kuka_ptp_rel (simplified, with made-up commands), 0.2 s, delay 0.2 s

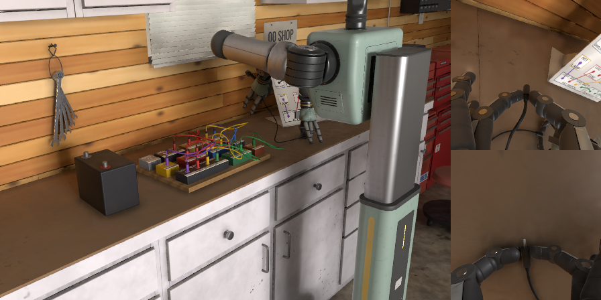R joints 95 57 -123 99 -62 4 -19, 467 -359 0, -9 6 -99, -86 50 10, 12, tips 0 -17 127, 23 101 131, 0 13 129, -23 97 134. L joints 98 1 -104 85 -44 -20 -102, 621 -210 192, 50 -47 -73, -17 -88 45, 5, tips 0 13 144, 23 -78 145, 0 -10 146, -23 -77 145. Torso joints 832. Base. Camera -688 1305 658, 67 -66 -33, -71 -71 -2

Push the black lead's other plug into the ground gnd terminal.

R: PTP_REL {A1 -0.10, A2 -0.05, A3 -0.01, A4 -0.17, A5 0.08, A6 0.02, A7 -0.11}
R: GRIP(0.0)
R: SET_thumb({thumb_x 0.0, thumb_y 1.5, thumb_z 0.3})
R: SET_index({index_x 0.0, index_y -4.9, index_z 3.3})
R: SET_middle({middle_x 0.0, middle_y -0.9, middle_z 0.4})
R: SET_ring({ring_x 0.0, ring_y -2.2, ring_z 1.1})
L: GRIP(0.0)
